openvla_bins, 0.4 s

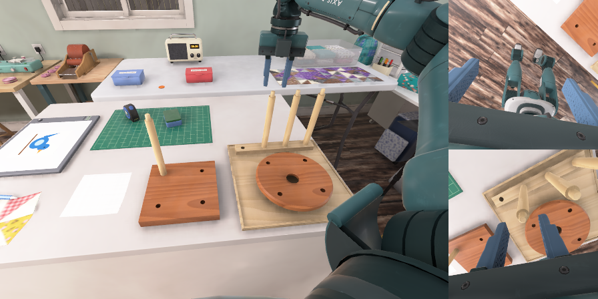R 142 -190 563, -1 76 65, 99 9 -9, 40. L -314 -46 152, 0 76 65, 85 -34 40, 110. Base. Head -31 40. Camera 478, 0 -76 -64

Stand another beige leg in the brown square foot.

128 144 142 128 128 128 92 128 128 128 128 128 128 255 128 128 128 128 128
